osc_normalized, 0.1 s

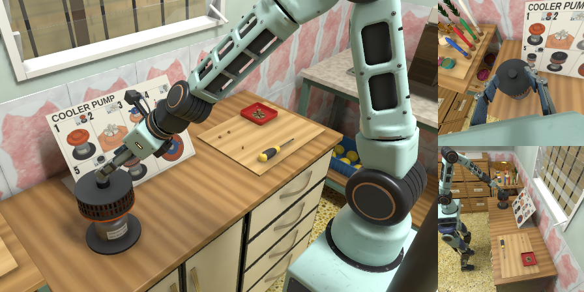R 542 250 1116, 64 31 -71, 44 -90 1, 70. Base. Camera -81 547 1637, 56 -59 -59, -71 -70 3

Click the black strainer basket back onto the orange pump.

[-0.025, -0.005, 0.049, 0.000, 0.000, 0.000, -0.01, 0.000, 0.000, 0.000]
